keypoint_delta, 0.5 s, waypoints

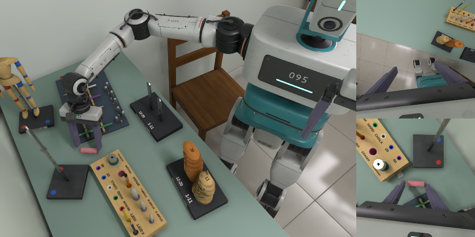R -328 842 517, -5 97 -24, -99 -1 15, 71. L 331 466 283, 0 100 0, -86 0 51, 128. Base. Camera 884, 0 80 60, 100 0 0

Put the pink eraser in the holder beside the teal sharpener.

R531492487445506492476490550 L500500500 B500500500
